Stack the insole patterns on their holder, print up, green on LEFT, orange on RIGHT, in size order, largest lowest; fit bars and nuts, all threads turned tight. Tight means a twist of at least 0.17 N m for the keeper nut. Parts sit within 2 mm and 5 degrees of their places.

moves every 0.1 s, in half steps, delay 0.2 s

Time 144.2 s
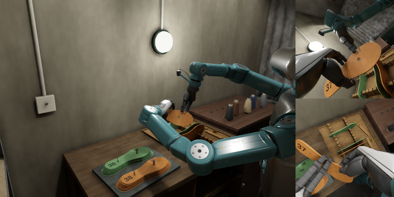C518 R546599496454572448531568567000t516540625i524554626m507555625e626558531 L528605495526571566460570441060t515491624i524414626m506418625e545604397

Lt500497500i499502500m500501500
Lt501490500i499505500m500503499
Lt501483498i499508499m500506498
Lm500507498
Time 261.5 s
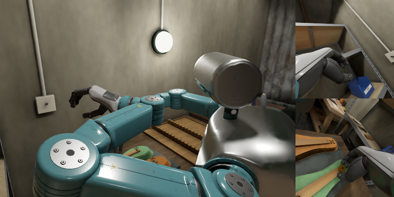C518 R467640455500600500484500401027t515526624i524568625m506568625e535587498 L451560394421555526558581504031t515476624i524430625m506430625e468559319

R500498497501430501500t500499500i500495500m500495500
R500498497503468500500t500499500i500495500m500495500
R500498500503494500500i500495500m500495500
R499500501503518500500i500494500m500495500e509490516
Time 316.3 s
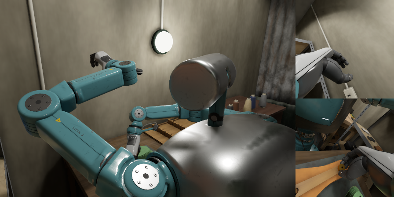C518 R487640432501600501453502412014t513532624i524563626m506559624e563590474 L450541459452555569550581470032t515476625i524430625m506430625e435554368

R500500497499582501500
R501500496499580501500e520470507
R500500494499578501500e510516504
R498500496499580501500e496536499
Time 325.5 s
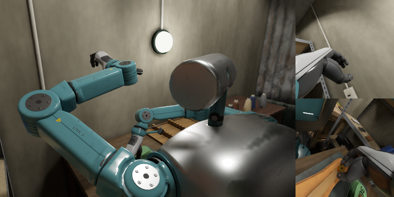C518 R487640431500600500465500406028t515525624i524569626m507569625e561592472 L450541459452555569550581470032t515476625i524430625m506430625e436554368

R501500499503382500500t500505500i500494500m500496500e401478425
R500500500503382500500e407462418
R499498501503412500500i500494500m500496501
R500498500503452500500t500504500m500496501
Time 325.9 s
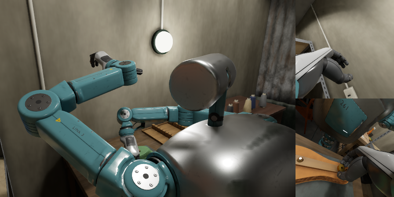C518 R487640431500600499548499412021t516528624i524564626m507566625e541590458 L450541459452555569550581470032t515476625i524430625m506430625e436554368

R500500503503486500500t500499500i499499499m500495500
R500500503503506500500m500494500
R500502503503542500500m500494499
R500502503503584500500m500494500
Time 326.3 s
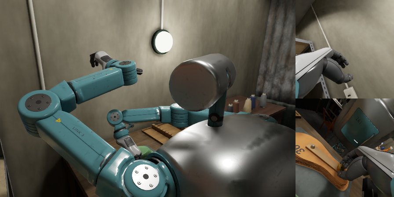C518 R487640431500600499563499423019t515528625i524565626m507560626e537589454 L450541459452555569550581470032t515476625i524430625m506430625e436554368

R500500503501610499500t500506499i500497500m499498499
R500500503499618499500t501512497i499495499m499496497e595506576
R500500503500620500500t502518495i499492498m499494496
R503498500500618500500t503516495
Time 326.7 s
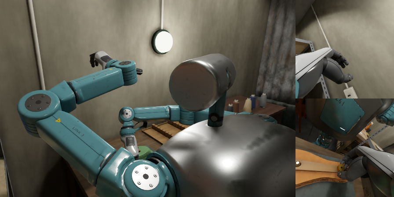C518 R486640431500600501497501400016t514529624i524564626m506557625e552591468 L450541459452555569550581470032t515476625i524430625m506430625e435554368

R503498497497608500500i499490497e575470539
R501498496496594502500t505515496
R501498493499584501500
R501498493499580501500e517470507
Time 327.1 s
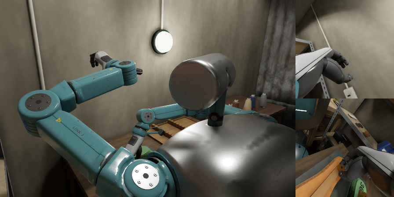C518 R486640432501600501427501431013t512531624i524562625m506555624e568585476 L450541459452555569550581470032t515476625i524430625m506430625e436554368

R502498491497578500500e510514504
R501498490499578501500t507517495m500498499e499536499
R499498492499588501500
R498498490499600501500
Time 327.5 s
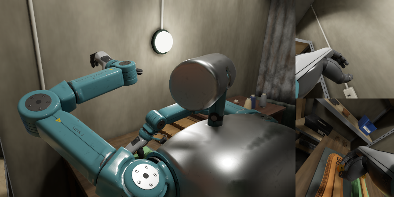C518 R487640433501600501402501482013t511530624i524562625m506555624e571585477 L450541460452555569550581470032t515476625i524430625m506430625e436554368

R496498489500608500500t509517495
R496498489501614501500e412512454
R494498489501616501500e404510442
R492498488501616501500e402482432
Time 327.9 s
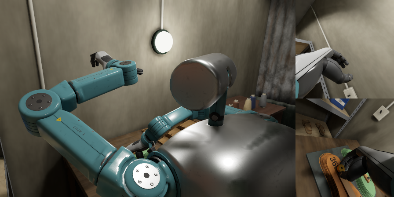C518 R488640433501600500417501556013t511530624i524562625m506556624e559589472 L451541459452555569550581470032t515476625i524430625m506430625e436554368

R491498489501618501500t505516495i499493498m500496498e408462426
R490498491503618503500t505515496i499494498e422480428
R488498492503590503500t503507499i499497499m500498499e447498445
R488498495501548501500t502499501i499500500m500499500e471498466
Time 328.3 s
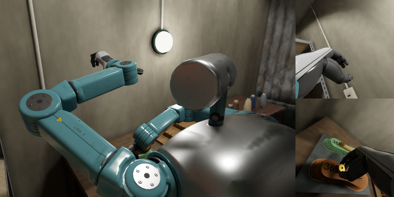C518 R488640432501600499488501599013t509531623i524562625m506557624e541585458 L451541459452555569550581470032t515476625i524430625m506430625e436554368

R490498496500518503500t503498501i500501500m500499500e486494482
Rt502498500i500502500m500499499
Rt501498499i500503500m500499498
Rt501497499i500503500m500499498
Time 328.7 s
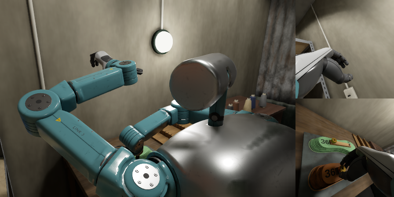C518 R487640432500600500510500599019t510528624i524563625m506562626e538585454 L450541459452555569550581470032t515476625i524430625m506430625e436554368

Rt502496500i500504500m500505499
R497498497500488500500t503498501m501507499
R497500497500446500500t503499501m501506500
R500502500500406500500t503500500m501504500
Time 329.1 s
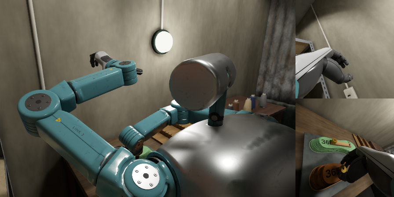C518 R487640431500600500507500600027t512525624i524568625m506567625e538584455 L450541459452555569550581470032t515476625i524430625m506430625e435554368

R501500501500386500500m500500501e566468564
R501500501499382501500
R500500500499382501500e587480564
R500500500499382501500m500499500
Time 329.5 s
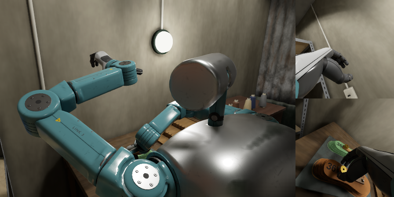C518 R487640431500600500436500577029t515525624i524568625m506569625e550579466 L450541459452555569550581470032t515476625i524430625m506430625e435554368

R500498500497384500500e582488543
R500500500497390500500e565472529
R500498500499406501500
R499498501499422501500
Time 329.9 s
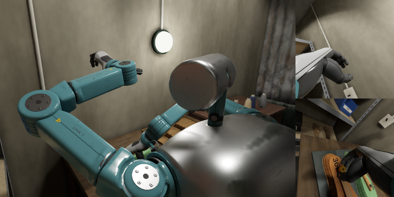C518 R487640431501600500400501503029t515525624i524568625m506569625e567575475 L450541459452555569550581470032t515476625i524430625m506430625e436554368

R497498503497430500500
R497498503499430501500
R497500500499430501500e495568503
R499500499499428501500t500501500e484596497
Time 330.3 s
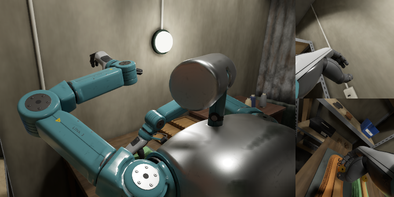C518 R487640431500600500413500450029t515524624i524568625m506569625e569575476 L450541459452555569550581470032t515476625i524430625m506430625e436554368

R500502500500422500500t500502500e469590483
R500502500500406500500
R500502500500392500500
R499500499501384501500
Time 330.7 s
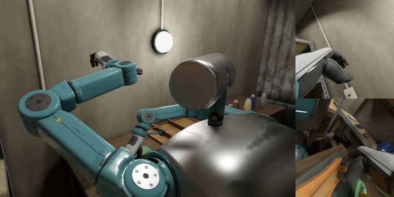C518 R487640431500600500456500410028t515525624i524568625m506569625e563592473 L450541459452555569550581470032t515476625i524430625m506430625e436553368

R499500499501382501500t500499500i500496500m500496500
R501500499503382500500i500495500m500495500e402470421
R501500499503394500500i500495500m500495500e417460424
R499498501503432500500i500495500m500495500
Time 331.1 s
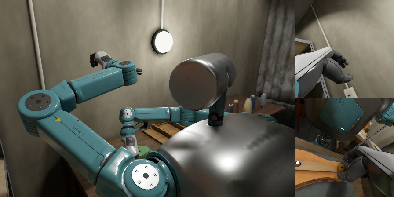C518 R487640431500600498538499408025t515525624i524565625m506565625e543591460 L450541459452555569550581470032t515476625i524430625m506430625e436554368

R500498503504470498500i500499500m500495500
R502500504504496498500m500495500
R500500503503522500500m500495499
R499502501503564500500t500502500i499497499m500499499
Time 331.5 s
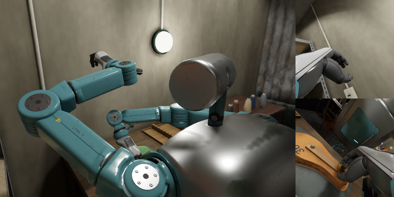C518 R487640431500600499565499424022t515525624i524564626m506560626e537588453 L450541459452555569550581470032t515476625i524430625m506430625e436554368

R500502503503600500500t500506499i499495499m500498498
R500500503500616500500t501512498i499493498m500496498
R499498501499618501500t501515496i499491497m500494497e598502573
R499498501500620500500t501513497m499494498
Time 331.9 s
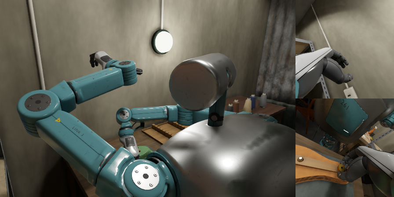C518 R487640431500600501508501400017t515528624i524562625m506558624e550591466 L450541459452555569550581470032t515476625i524430625m506430625e435554368

R500498500500614500500t503513497i499491498m499493498
R501498499497600503500e562464533
R501498499497588503500t504514496i498492498
R503498497497582500500
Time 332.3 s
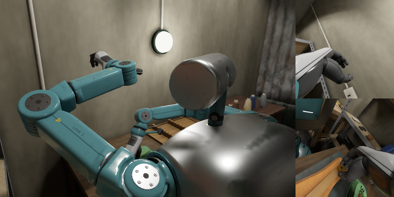C518 R486640432500600501433501425014t513529624i525560625m506556624e567586476 L450541459452555569550581470032t515476625i524430625m506430625e435554368

R502500494497580500500e514490505
R501500493499578501500e506530502
R501498493499584501500
R501500493500594500500
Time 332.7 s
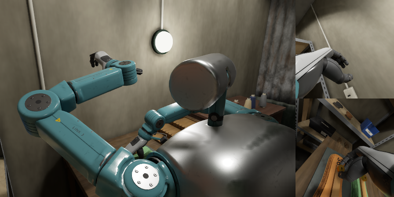C518 R487640432501600501403501475014t513528624i524560625m506556625e571584477 L450541459452555569550581470032t515476625i524430625m506430625e435554368

R499500492500604500500t506515496
R498498490499612501500
R497498492500616503500
R495500490501616501500e404502436
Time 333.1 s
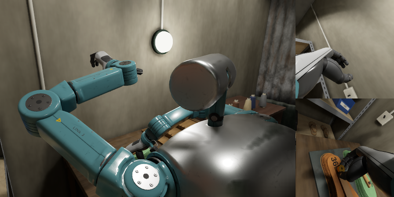C518 R487640433501600499412501547014t512528624i524560625m506556625e561588473 L450541459452555569550581470032t515476625i524430625m506430625e436554368

R494498489501616501500e405468429
R492498491501618501500t508515496e415468427
R492498491501608501500t506511498i499495499m500495498e431490431
R491498492501570501500t502503499i500499499m500498499e457500452
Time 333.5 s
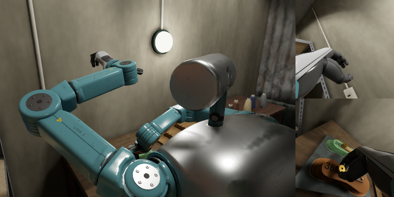C518 R488640432501600499478501597015t512529624i523560625m506557625e543585460 L451541459452555569550581470032t515476625i524430625m506430625e436554368

R491498492501530501500t500499500i500500499m500499500e480496477
Rt500498500i500501500m500499499
R494500495500502500500t500498500i500501500m500498498
R496500496t500497500i500502500m500499498
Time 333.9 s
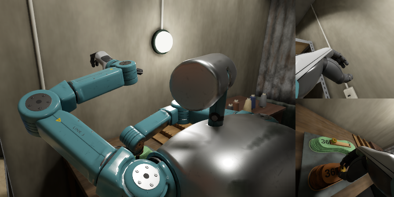C518 R487640432500600500510500600019t512527624i524562625m505562627e538585454 L450541459452555569550581470032t515476625i524430625m506430625e435554368

Rt501495500i500506500m500503498
Rt502498500m501506498
R499500499499470501500t502500500m501506499
R500502500499424501500t502502501m501505500
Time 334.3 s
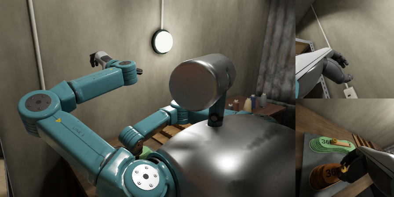C518 R487640431501600500510500600028t513523624i524567625m506566625e537585454 L450541459452555569550581470032t515476625i524430625m506430625e435554368

R503502500499392501500m500501501e560468562
R503500500500382500500t501501500m500499501
R500498500500382500500e582474562
R500500500499382501500
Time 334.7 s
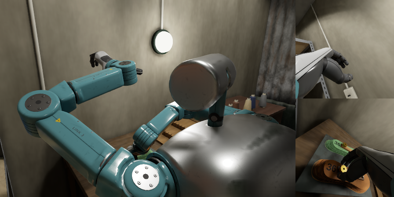C518 R487640431501600500444500583029t514525625i524568625m506570625e548580465 L450541459452555569550581470032t515476625i524430625m506430625e436554368

R500500500499384501500e588488551
R501500501497386500500
R500498500497396500500e551474521
R499498501499414501500
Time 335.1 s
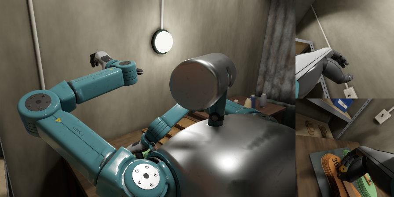C518 R487640431501600501401501513028t515525624i524568625m506569626e565576475 L450541459452555569550581470032t515476625i524430625m506430625e435554368

R499498501499426501500
R497498503497432500500
R496500502497432500500e497546503
R497500500499428501500e492582501
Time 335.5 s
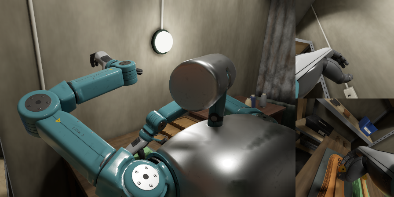C518 R487640431501600501410501456028t515525624i524568625m506569626e569574476 L450541459452555569550581470032t515476625i524430625m506430625e436554368

R500500500499426501500e481594491
R500502500500414500500t500501500
R501502499501398499500
R500500497500388500500
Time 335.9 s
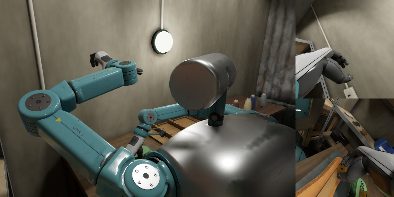C518 R487640431500600500447500415028t515525624i524568625m506569626e565590474 L450541459452555569550581470032t515476625i524430625m506430625e436554368

R499500499500384500500i500499500m500498500
R500500500501380501500t500505500i500495500m500494500
R501500499503382500500i500495500e407468418
R501500499503412500500i500495500m500494500
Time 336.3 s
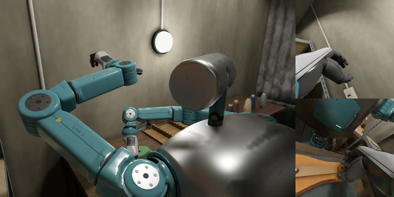C518 R487640431499600499528499404025t515526624i524567626m506566626e546593462 L450541459452555569550581470032t515476625i524430625m506430625e436554368

R500498500503452500500t500499500m500494500
R500500503503486500500i500499500m500494500
R500500503503506500500m500494500
R500500503503542500500t500503499i500497499m500498499e525498533
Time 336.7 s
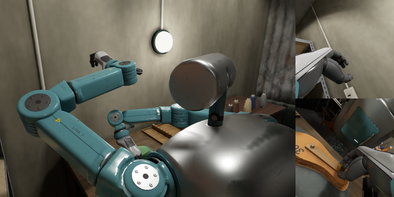C518 R487640431500600499565499424019t515527624i524563626m506559626e537589453 L450541459452555569550581470032t515476625i524430625m506430625e436554368

R500500503501584499500t501512497i499493498m500495497
R500500503501610499500t502520494i498489496m499492495
R500500503500618500500t503523493i498487496m499490495
R501500501500620500500t504522493e599498569
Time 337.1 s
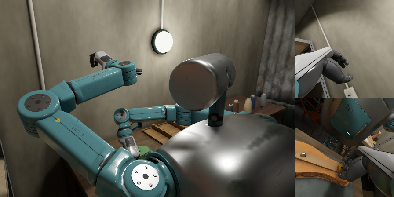C518 R487640431500600501519501402015t514530624i524562625m506556625e547590464 L450541459452555569550581470032t515476625i524430625m506430625e435554368

R503498500499620499500t505521493i498487496m500493497
R504498498497608500500t506521493
R504498496496592502500t507521493e553458525
R504498493497582500500
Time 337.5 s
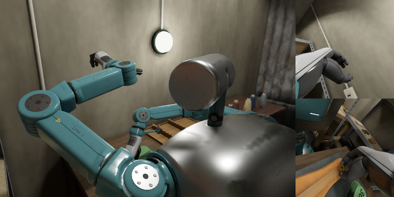C518 R486640432501600501440501420011t512531624i525561625m506554624e566588475 L450541459452555569550581470032t515476625i524430625m506430625e435554368

R504498493497578500500e520466507
R504500490499576501500e512512505
R504498490499578501500t509522492m500495497e500536500
R502498489499588499500e480530493
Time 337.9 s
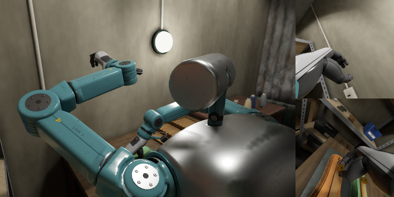C518 R487640433500600501406501466011t511531624i525561625m506554624e571582477 L450541459452555569550581470032t515476625i524430625m506430625e435554368

R499500489500598500500e455518481
R498498487499606501500i497487495e434514469
R498498487500614503500e417514455
R495498488500618503500t510522492m499495498e404516442
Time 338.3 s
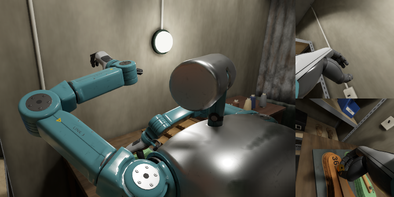C518 R487640433501600500406501535011t512531624i525561625m506554624e564587474 L450541459452555569550581470032t515476625i524430625m506430625e436554368

R493498486501618501500t506521492i497489496m499493496e401488431
R492498488500616500500e408466426
R491498489501616501500e419480426
R490498491503594503500t504511497i499494498m500496498e443500441
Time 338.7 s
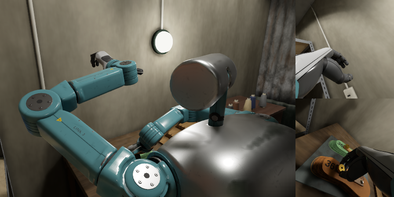C518 R488640432501600499465501594011t510532623i524561625m505555624e545585462 L451541459452555569550581470032t515476625i524430625m506430625e436553368

R490498494501552501500t501499501i500499500m500499500e468500464
R488498495500520503500t502498501i501500500m500499500e486496482
Rt502498500i500501499m500500499
R491500495t502498500i500502500m500500499
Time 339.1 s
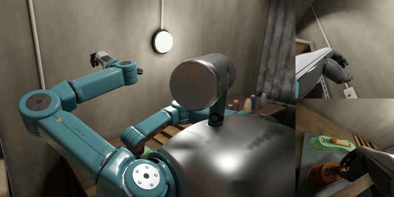C518 R488640432501600500510500600015t509530624i525563626m505558625e538585455 L450541459452555569550581470032t515476625i524430625m506430625e436553368

R493500496t501498500i499502500m500499499
Rt503495500i499506500m501507499
R496500496499492501500t503496501i499504500m501508499
R494500498499452501500t503498501m502508499
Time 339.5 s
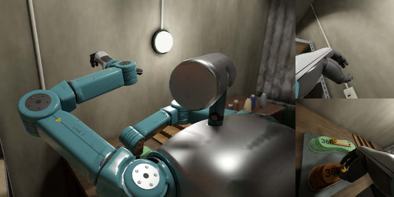C518 R487640431500600500510500600022t511527624i524566625m505563625e538585454 L450541459452555569550581470032t515476625i524430625m506430625e435554368

R497500500501408501500t502500501m502505500
R500498503501388501500t502501500m501501500e562464560
R501498501500384500500m500498501
R500500500497382500500e586478563
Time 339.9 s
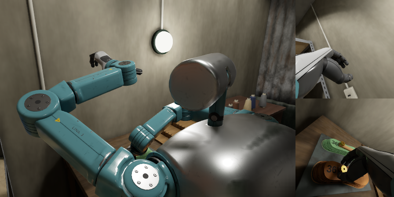C518 R486640431500600500456500590030t514525625i524569625m507571625e545580462 L450541459452555569550581470032t515476625i524430625m506430625e435554368

R500500500497382500500
R500498500499384501500
R500500500499388501500e564480530
R499500501497402500500e542466516
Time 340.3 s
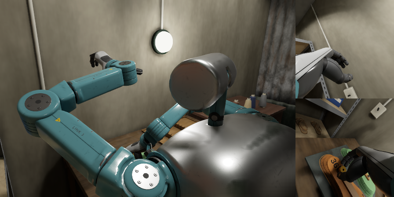C518 R487640431501600501403501525028t515525624i524569625m507569625e563577474 L450541459452555569550581470032t515476625i524430625m506430625e435554368

R499498501497420500500
R499496501497430503500
R497498503497432503500
R496500502499430501500e496564504
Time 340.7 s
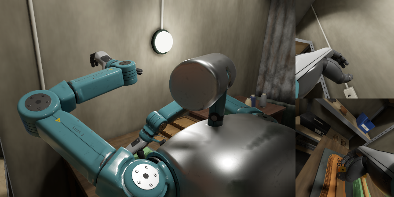C518 R487640431500600501407501462029t515525624i524569625m507569625e569573476 L450541459452555569550581470032t515476625i524430625m506430625e436554368

R497500500499428499500e486594498
R500502500499424499500e471592485
R500500500500408500500
R501502499500394500500
